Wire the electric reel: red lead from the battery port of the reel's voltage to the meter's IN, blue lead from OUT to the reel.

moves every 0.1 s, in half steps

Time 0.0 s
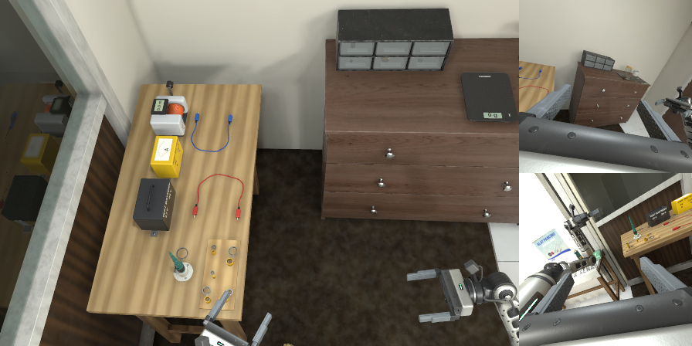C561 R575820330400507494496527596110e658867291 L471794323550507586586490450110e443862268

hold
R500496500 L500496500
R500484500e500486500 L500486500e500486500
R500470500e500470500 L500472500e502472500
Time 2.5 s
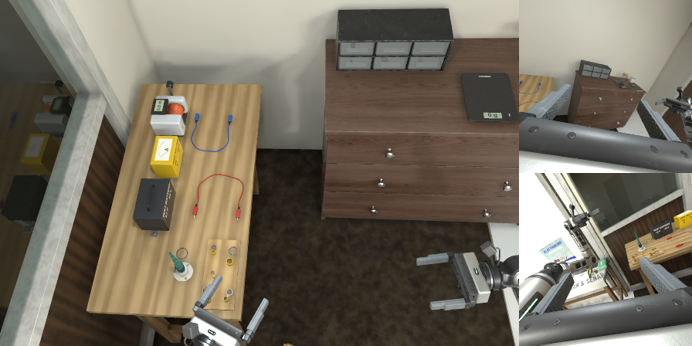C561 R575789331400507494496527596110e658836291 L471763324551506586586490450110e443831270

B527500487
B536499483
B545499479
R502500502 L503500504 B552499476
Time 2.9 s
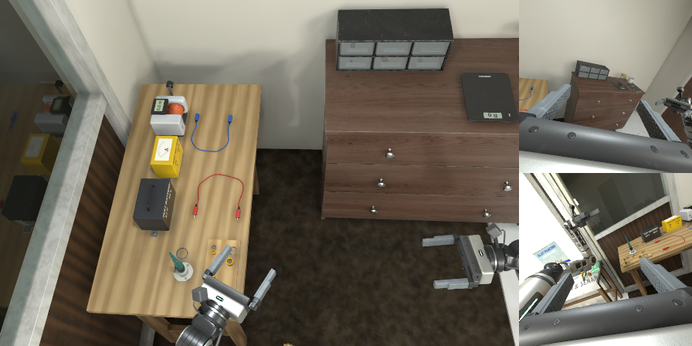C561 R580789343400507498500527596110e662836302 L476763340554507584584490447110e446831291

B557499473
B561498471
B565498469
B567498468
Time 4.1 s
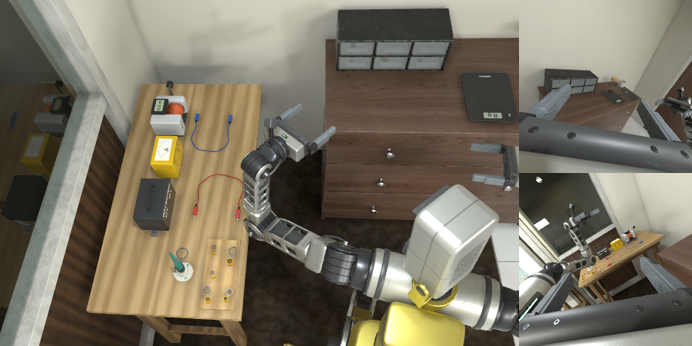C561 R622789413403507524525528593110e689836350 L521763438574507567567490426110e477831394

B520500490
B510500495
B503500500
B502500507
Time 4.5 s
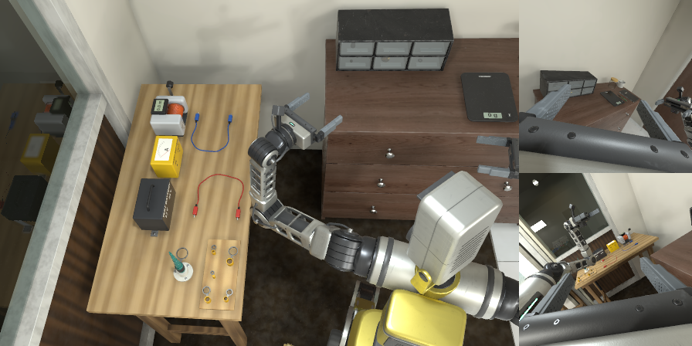C561 R626789418404507526527528592110e691836353 L525763444575507565566490425110e481831401

B504500513
B507500520
R498500502 B510500527
R498500500 B513501534
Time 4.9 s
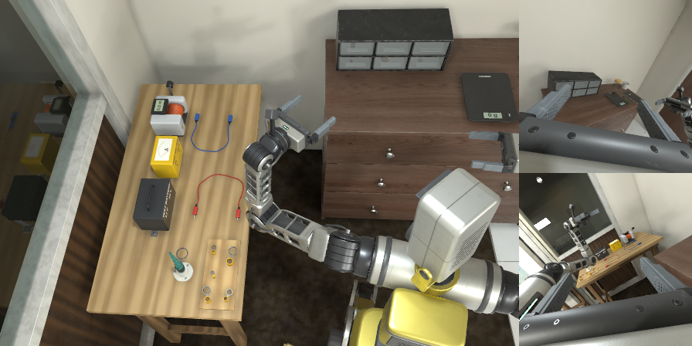C561 R622789421403507521523527593110e690836362 L520763443572507569569490428110e477831398

B515501540
L498500500 B517501545
R500500500 B519500551
B521501556
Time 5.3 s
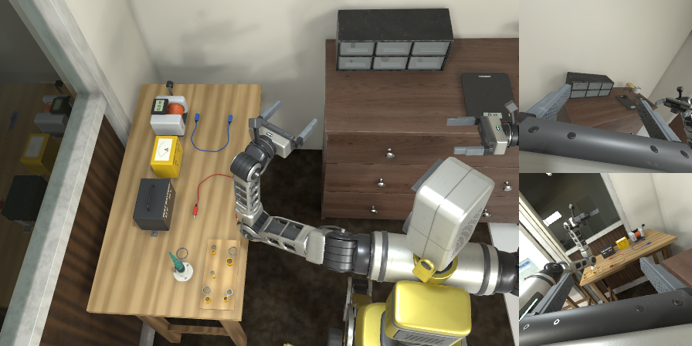C561 R609789434400507507508527596110e686836384 L505763441561507579579490440110e470831390

B522501561
R498500500 B524502566
B525502570
B526502573
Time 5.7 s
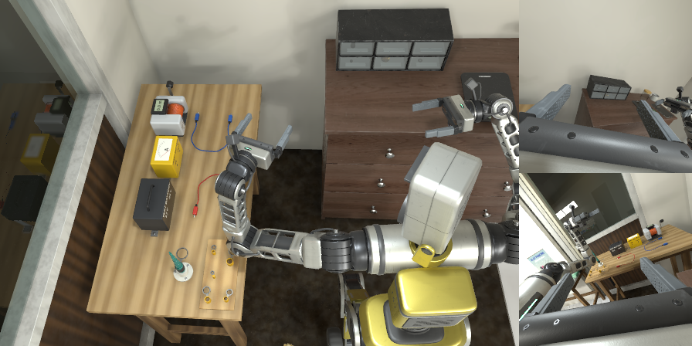C561 R592789447401507489491527596110e675836415 L488763435547507588588490454110e462831377

B528502576
L500500498 B529502579
R498500500 B529502581
B529502582
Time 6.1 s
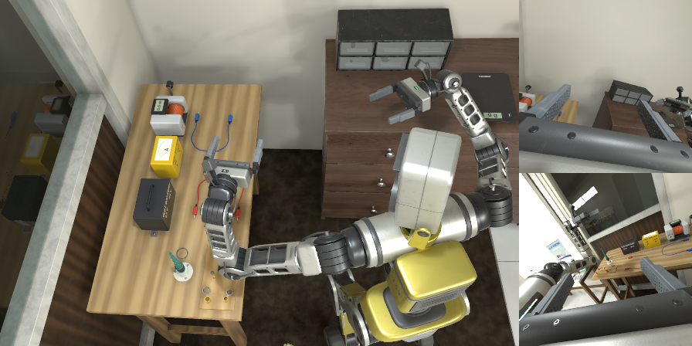C561 R562789460407507463466528590110e653836447 L465763420521507597597490479110e456831360

B530502582
B530502582
B530502582
B529502581
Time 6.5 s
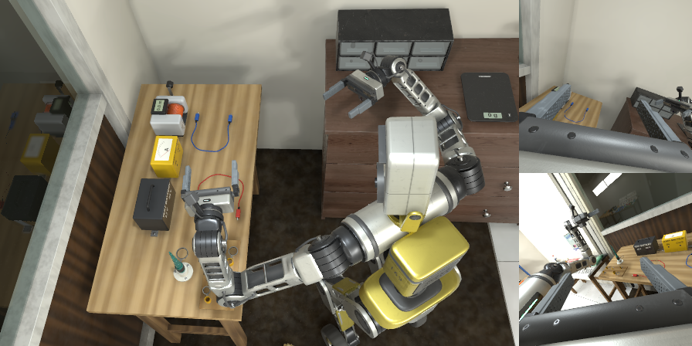C561 R532789464420507441444527578110e623836475 L448763401496507600599490505110e455831340

B529502580
B528502577
B527502574
B526502571
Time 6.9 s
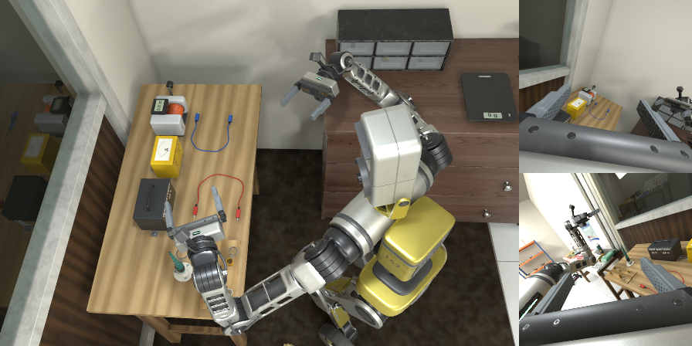C561 R503789461436507423427528563110e589836493 L437763380472507596595490528110e458831322

B525502568
B523502564
B521501559
B519501553
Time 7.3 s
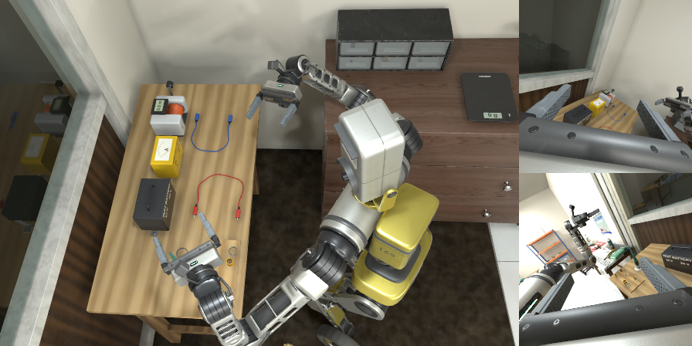C561 R480789453453507412416528547110e558836502 L431763360454507588588490547110e463831308

R500500502 B517501548
R500500502 B515501542
L500500500 B513500536
L500500502 B511500530
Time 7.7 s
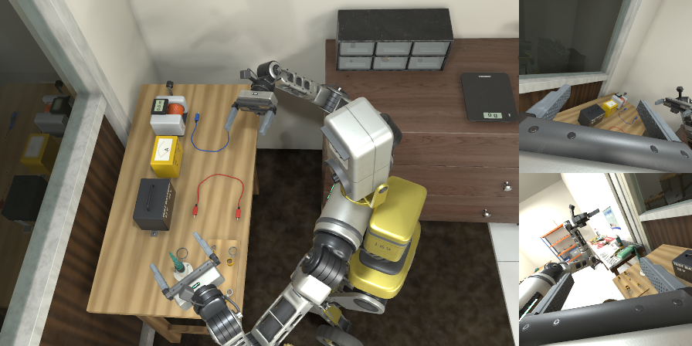C561 R466789445465507407411527536110e537836504 L430763347442507582581490558110e469831299

B509500523
B506500516
R502500502 L498500502 B503500510
hold
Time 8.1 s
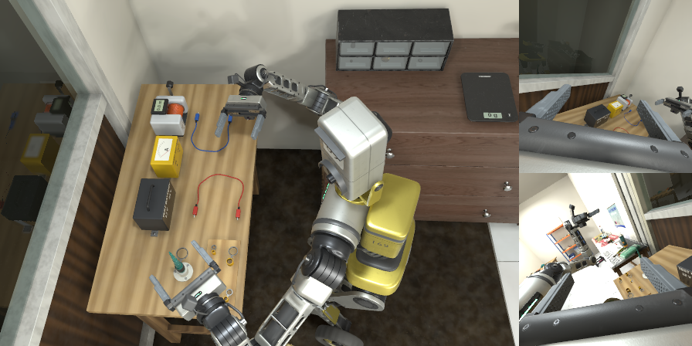C561 R461789442470507405409528531110e528836504 L430763342438507578578490562110e471831296

hold
hold
hold
R494508499504506499496
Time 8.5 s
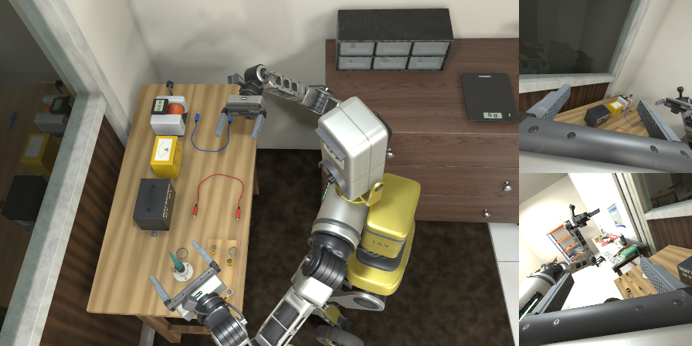C561 R461789442470507405409527531110e528836504 L430763342438507578578490562110e471831296

R487520498507512497485
R477538496513522495500
R465556497519532492486
R456572496524542489500
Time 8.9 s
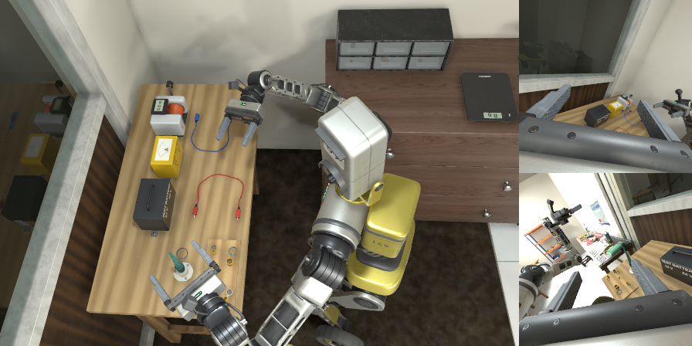C561 R456797441455518412416527548081e532835507 L430763342438507578578490562110e471831296

R451582497528548488484
R449582500530550488500
R451582501530550488485e487496496
R452582503531550490500
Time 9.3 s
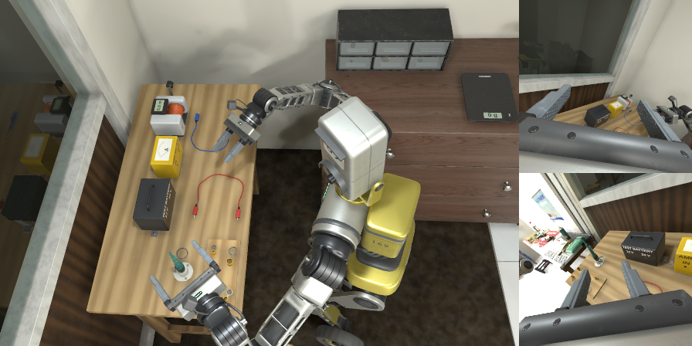C561 R445815441430540440443519580050e533833509 L430763342438507578578490562110e471831296

R454580503531550490490
R460570504527546491500
R466558505523540491496
R476540505515528495500
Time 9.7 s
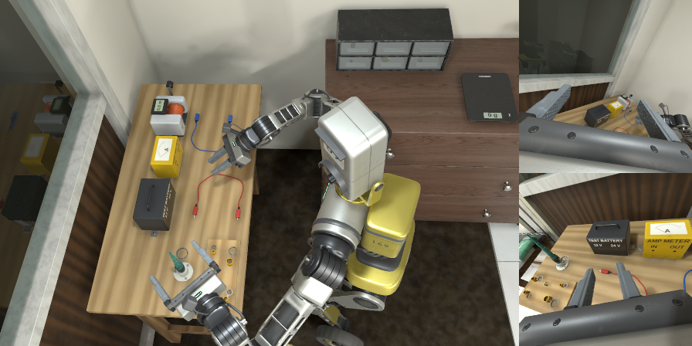C561 R437830441420553472470506595036e524836501 L430763342438507578578490562110e471831296

R486524503509516496500
R494512501506508497500
hold
hold
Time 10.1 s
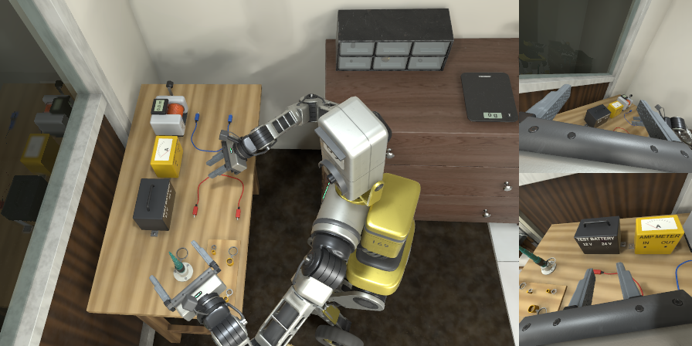C561 R435834441419556484481500598036e521837499 L430763342438507578578490562110e471831296

hold
R496504499500494500500
R491512494500486500500
R483524487500474500500
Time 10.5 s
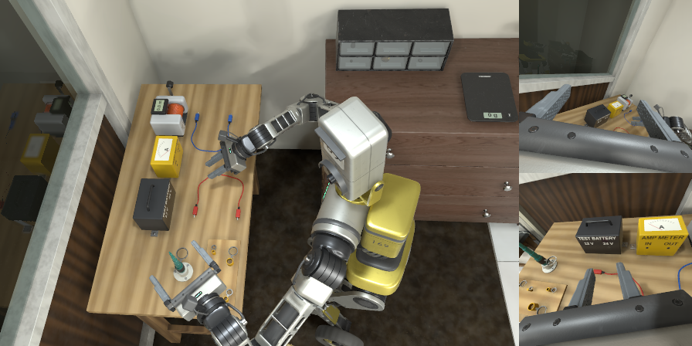C561 R434835441419556482478500598036e521837499 L430763342438507578578490562110e471831296

R478534480500460500500
R471544475500448500500
R466550472500440500500
R466552472500438500500
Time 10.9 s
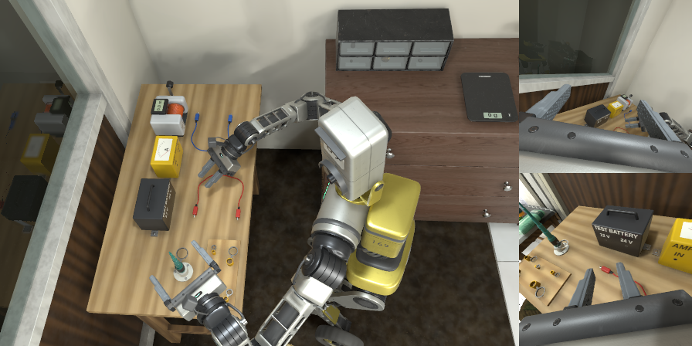C561 R427845435433557453443500582036e521835500 L430763342438507578578490562110e471831296

R466550474500438500500
R468550474502438500500
R471548475502440500500
R475542478500448500500
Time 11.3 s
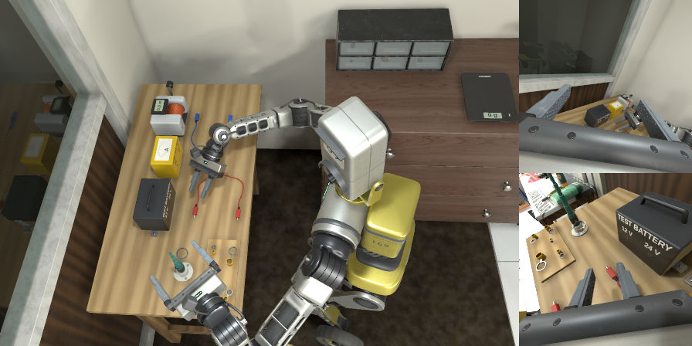C561 R421855430457558430415500553036e510834490 L430763342438507578578490562110e471831296

R480536483500456502500
R486526491500468502500
R491516496500482500500
R496508499502492500500
